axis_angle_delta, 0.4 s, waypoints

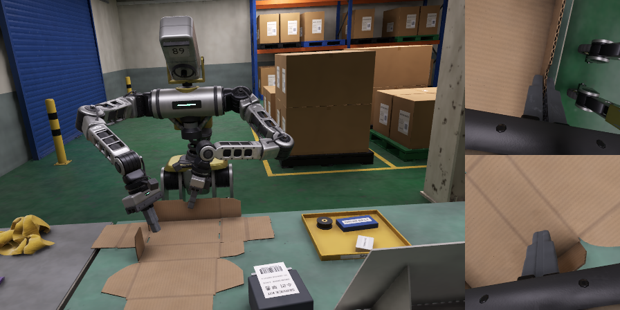R 578 -62 91, 16 30 -94, 88 -47 0, 0. L 376 20 64, 1 -32 -95, -100 0 -1, 3. Base. Camera 1467 186 587, -95 -1 -30, 1 100 -5

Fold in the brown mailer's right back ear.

right position: 0.1 -4.2 1.3; rotation: -0.64 -0.17 0.75 25.9; gripper: 7.7
left position: 0.2 0.0 -0.9; rotation: 0.37 0.91 -0.19 2.7; gripper: 0.1
base: 0.0 0.0 0.0
